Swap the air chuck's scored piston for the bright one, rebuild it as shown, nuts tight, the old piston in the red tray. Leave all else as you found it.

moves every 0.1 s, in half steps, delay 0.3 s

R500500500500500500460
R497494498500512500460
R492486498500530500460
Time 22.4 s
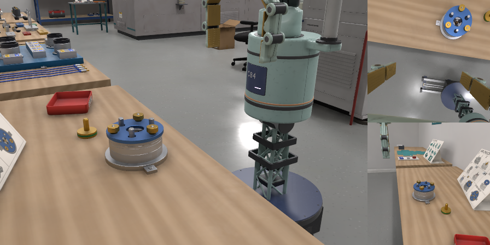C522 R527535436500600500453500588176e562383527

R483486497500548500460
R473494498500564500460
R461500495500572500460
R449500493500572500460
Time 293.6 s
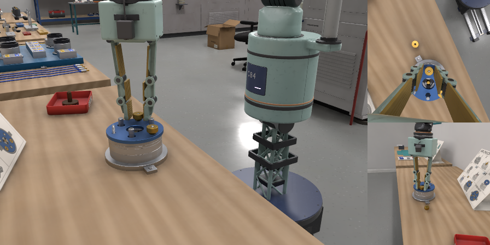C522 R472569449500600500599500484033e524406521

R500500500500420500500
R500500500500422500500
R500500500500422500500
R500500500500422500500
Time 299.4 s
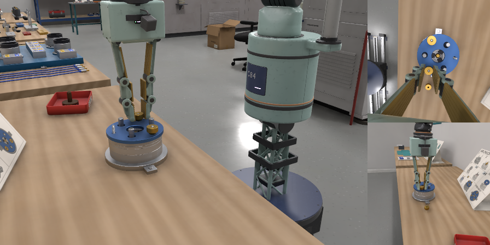C522 R473569449500600500406500466023e524406521

R500500500500580500500
R500500500499578502500
R500500500500578500500
R498500499501578498500
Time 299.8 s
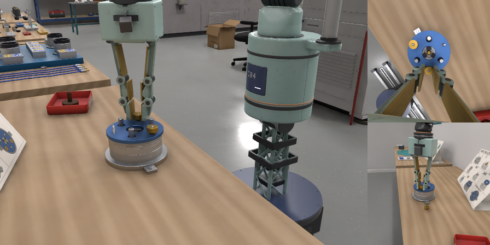C522 R473569449500600500403500526023e524407521

R498500499500578500500
R500500500499580502500
R500500500499578502500
R498500499500578500500
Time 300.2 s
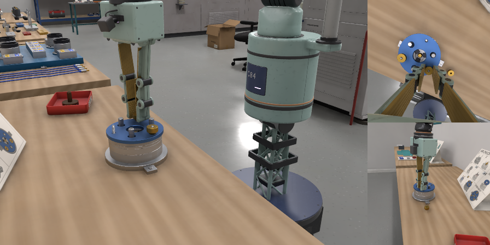C522 R473569449501600501435500576023e524407521

R497500501501578498500
R497500501500578500500
R499500502500580500500
R500500500500580500500
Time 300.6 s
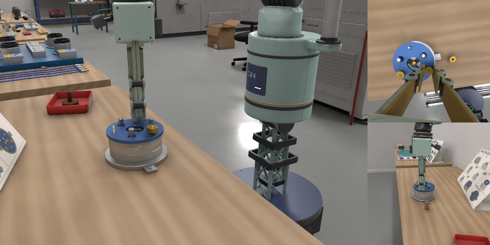C522 R473569449500600500491500600023e524406521

R500500500500578500500
R499500502500578500500
R499500502500578500500
R499500502502578501500
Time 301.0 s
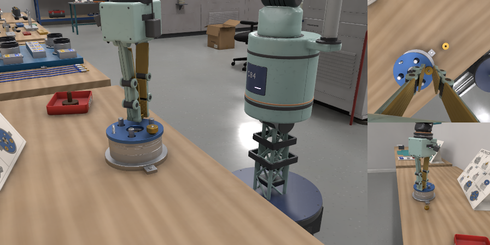C522 R473569449500600500550500587023e524407521

R499500502502578501500
R499500502500580500500
R499500502500578500500
R499500502500574500510
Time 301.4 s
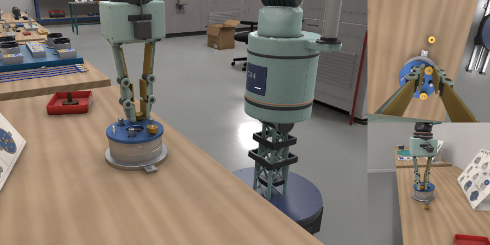C522 R473569449500600500590500543023e524407521

R499500502500548500500
R499500502500518500500
hold
R501500498502494501500
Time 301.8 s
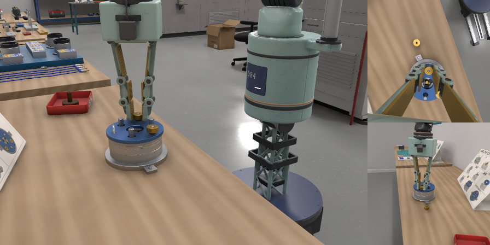C522 R473569449500600500599500488024e524406521

R500500500500468500500
R500500500500438500500
R500500500500424500500
R501500498500420500500
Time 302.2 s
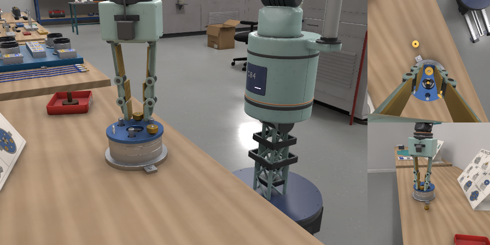C522 R473569449500600500599500489033e524406521

R500500500500420500500
R500500500500422500500
R500500500500422500500
R500500500500422500500
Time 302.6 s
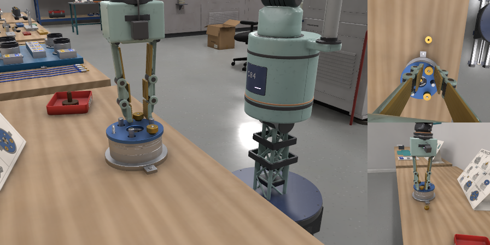C522 R473569449500600500589500545033e524407521

R500500500500422500500
R500500500500422500500
R500500500500422500500
R500500500500422500500
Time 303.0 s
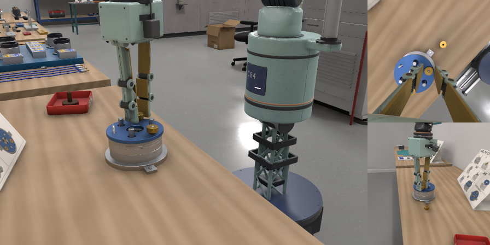C522 R473569449500600500547500588033e524406521

R500500500500422500500
R500500500500420500500
R500500500500422500500
R500500500500422500500
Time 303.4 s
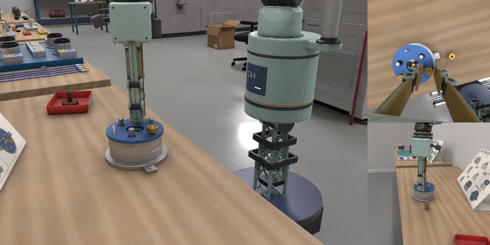C522 R473569449500600500489500599033e524406521

R500500500500422500500
R500500500500422500500
R500500500500422500500
R500500500500422500500
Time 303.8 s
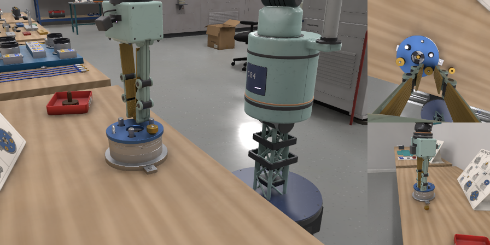C522 R473569449500600500434500575033e524406521

R500500500500422500500
R500500500500422500500
R500500500500422500500
R500500500500420500500
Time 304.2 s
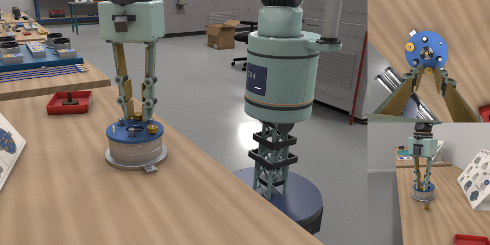C522 R473569449500600500405500531033e524406521

R500500500500422500500
R500500500500422500500
R500500500500422500500
R500500500500422500500
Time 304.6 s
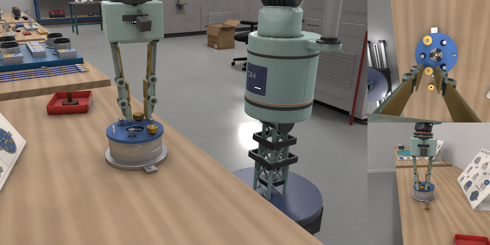C522 R473569449500600500404500471033e524407521

R500500500500422500500
R500500500500422500500
R500500500500422500500
R500500500500422500500
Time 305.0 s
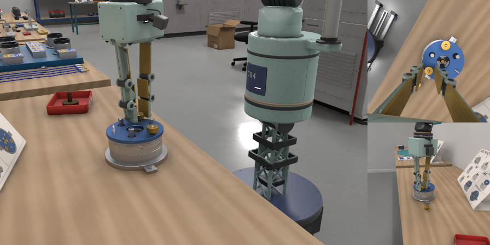C522 R473569449500600500438500421033e524407521

R500500500500422500500
R500500500500422500500
R500500500498424499500
R500500500498450499500
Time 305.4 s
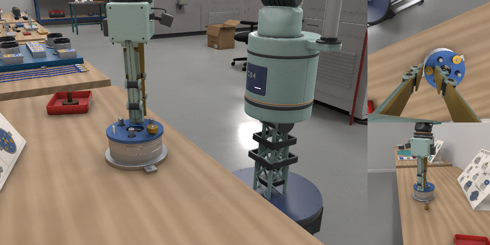C522 R473569449500600500502500400033e524407521

R500500500500482500500
R500500500
R500500500500500500484
hold
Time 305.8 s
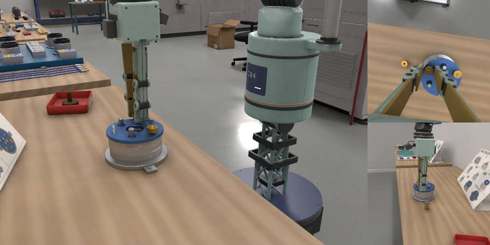C522 R473569449500600500546500411033e524407521

hold
hold
hold
R500500500500502500492
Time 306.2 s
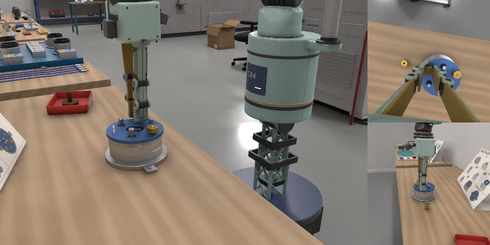C522 R473569449500600500546500411024e524407521

hold
R500500500500500500500
hold
R500500500500502500500
R500500500500526500500
R500500500500558500500
R500500500500576500500
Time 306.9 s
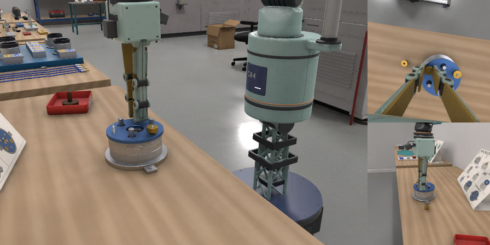C522 R473569449500600500546500411023e524407521

R500500500500580500500
R500500500500578500500
R500500500500578500500
R500500500500578500500
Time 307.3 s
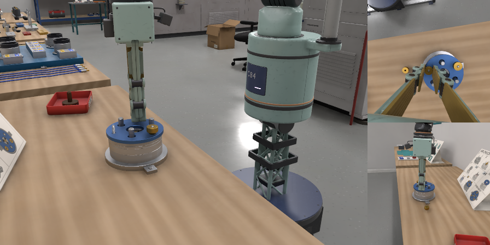C522 R473569449500600500510500400023e524407521

R500500500500578500500
R500500500500578500500
R500500500500578500500
R500500500500578500500
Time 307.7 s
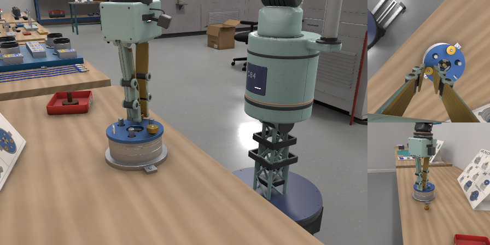C522 R473569449500600500451500413023e524406521

R500500500500580500500
R500500500500580500500
R500500500500578500500
R500500500500578500500
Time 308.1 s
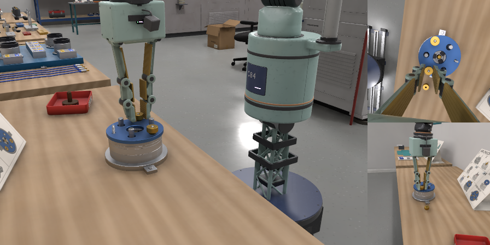C522 R473569449500600500410500456023e524406521

R500500500500578500500
R500500500500578500500
R500500500500578500500
R500500500500578500500
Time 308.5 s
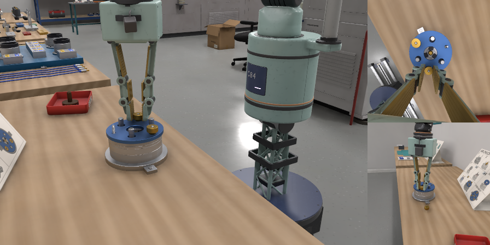C522 R473569449500600500401500516023e524406521

R500500500500580500500
R500500500500578500500
R500500500500578500500
R500500500500578500500
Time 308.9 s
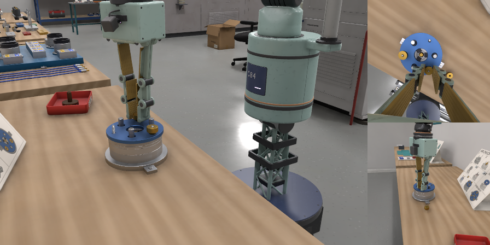C522 R473569449500600500423500563023e524406521

R500500500501578498500
R500500500501578498500
R499500502500578500500
R499500502499578502500
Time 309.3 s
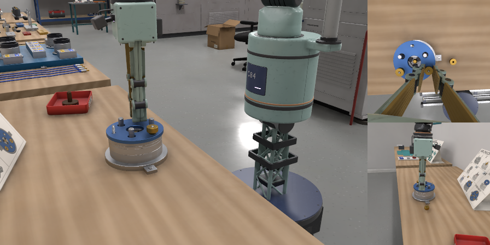C522 R473569449500600500473500596023e524406521

R500500500500578500500
R500500500501578498500
R500500500500580500500
R499500502502580501500
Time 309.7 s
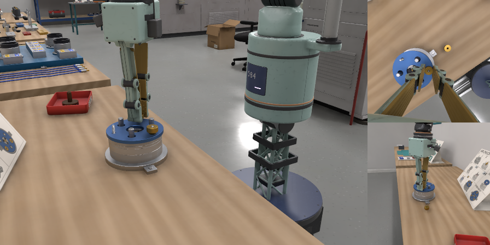C522 R473569449500600500540500592023e524406521

R499500502500578500500
R500500500500578500500
R500500500500578500500
R500500500500578500510
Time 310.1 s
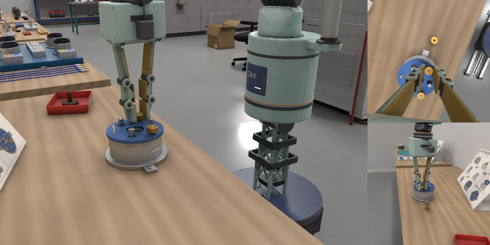C522 R473569449500600500581500558023e524407521

R499500502500554500500
R499500502500522500500
R500500500
R500500500500498500500
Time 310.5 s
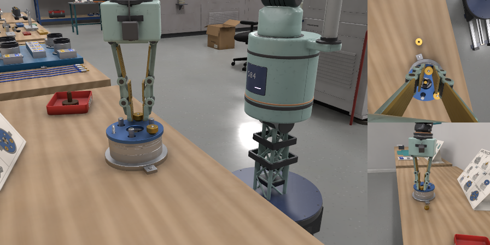C522 R473569449500600500600500494023e524407521

R501500498500474500500
R500500500500442500500
R500500500500426500500
R500500500500422500500
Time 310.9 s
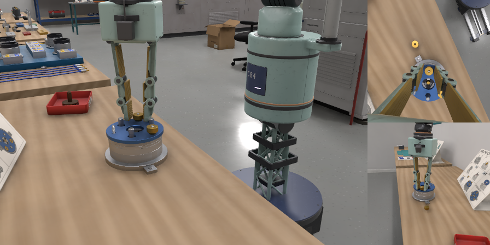C522 R473569449500600500599500485033e524407521

R500500500500420500500
R500500500500422500500
R500500500500422500500
R500500500500422500500
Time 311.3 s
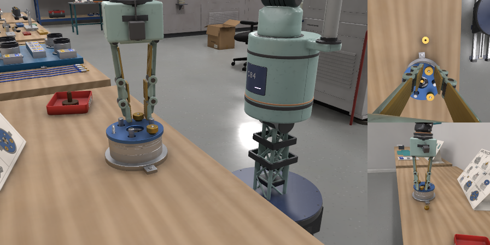C522 R473569449500600500594500535033e524407521

R500500500500422500500
R500500500500422500500
R500500500500422500500
R500500500500424500500
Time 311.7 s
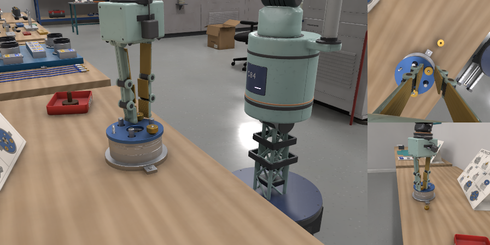C522 R473569449500600500557500582033e524407521

R500500500500424500500
R500500500500422500500
R500500500500422500500
R500500500500422500500
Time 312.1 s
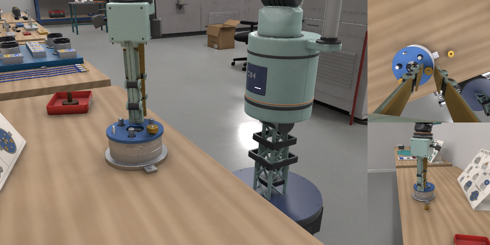C522 R473569449500600500500500600033e524406521

R500500500500422500500
R500500500500422500500
R500500500500424500500
R500500500500422500500
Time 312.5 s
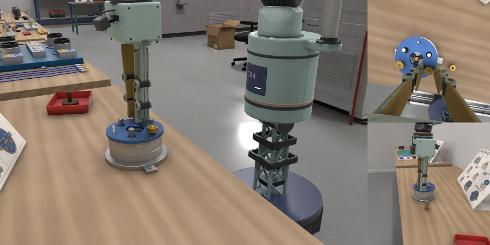C522 R473569449500600500450500586033e524406521

R500500500500422500500
R500500500500422500500
R500500500500422500500
R500500500500422500500
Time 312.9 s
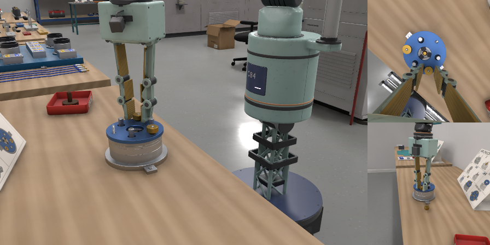C522 R473569449500600500407500536033e524406521

R500500500500424500500
R500500500500422500500
R500500500500422500500
R500500500500422500500
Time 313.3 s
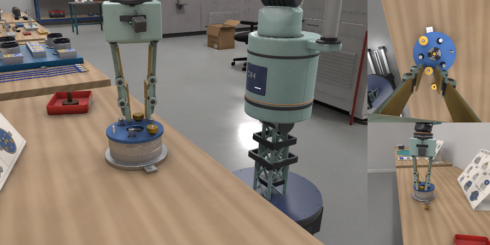C522 R473569449500600500403500476033e524407521

R500500500500422500500
R500500500500424500500
R500500500500424500500
R500500500500422500500
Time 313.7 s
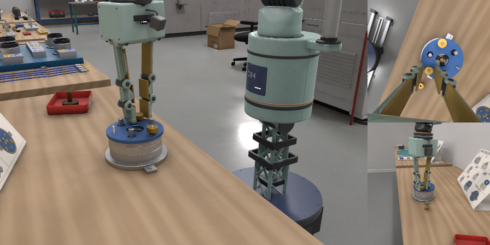C522 R473569449500600500428500430033e524407521

R500500500500422500500
R500500500500422500500
R500500500500422500500
R500500500498422499500
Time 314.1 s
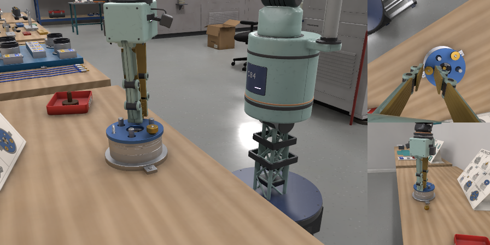C522 R473569449500600500488500401033e524407521

R500500500498436499500
R500500500500466500500
hold
hold
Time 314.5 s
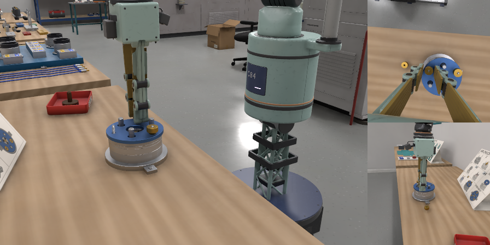C522 R473569449500600500547500411033e524407521

R500500500500502500481
hold
hold
hold
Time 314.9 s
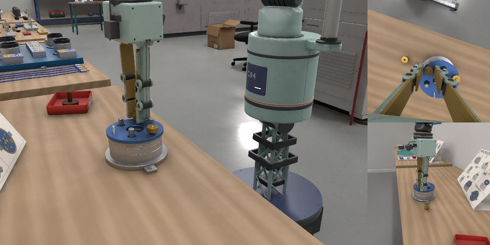C522 R473569449500600500559500420033e524407521

hold
hold
hold
hold
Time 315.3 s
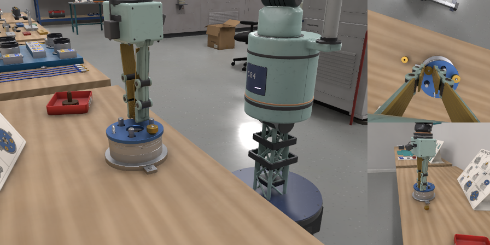C522 R473569449500600500559500419023e524407521

R500500500500534500500
R500500500500568500500
R500500500500578500500
R499500502500578500500
R499500502500578500500
R500500500500578500500
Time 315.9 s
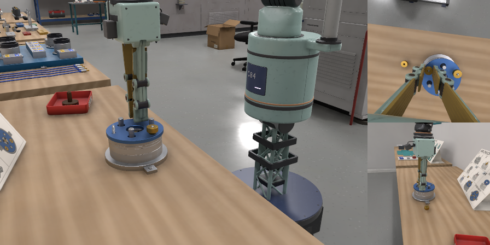C522 R473569449500600500536500407023e524407521

R500500500500578500500
R500500500500578500500
R499500502500578500500
R499500502500578500500
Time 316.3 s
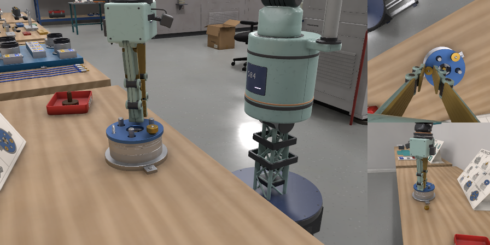C522 R473569449500600500477500403023e524407521

R499500502500578500500
R500500500500578500500
R500500500500578500500
R499500502500578500500
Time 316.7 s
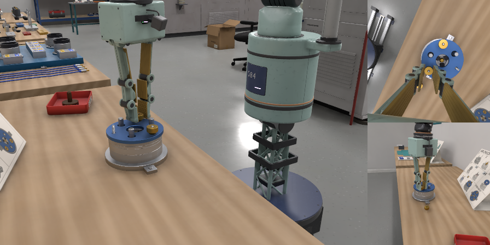C522 R473569449500600500426500433023e524407521

R499500502500578500500
R499500502500578500500
R500500500500578500500
R500500500501578498500
